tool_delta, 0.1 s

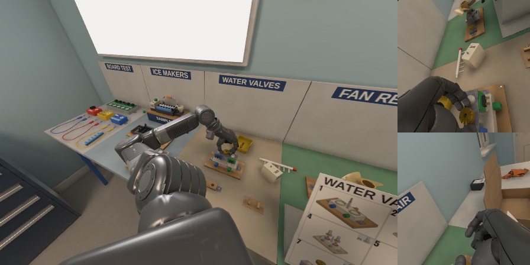R 552 247 146, 27 57 77, 94 0 -33, 19, tips 17 23 106, 17 71 108, 6 43 74, -10 40 66, -21 39 59. L 116 474 450, 0 100 0, -100 0 2, 31, tips 16 -24 124, 24 -69 125, 6 -70 125, -10 -41 62, -21 -40 55. Base. Head 72 38. Camera 580, -2 62 78, 100 3 0

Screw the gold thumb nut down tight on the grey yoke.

R500500500500500500501t500500500m500500500r500500500l501500499 L500500500500500445499t500500500i500500500m500500500r500500502l501500501 B500500500 E500500
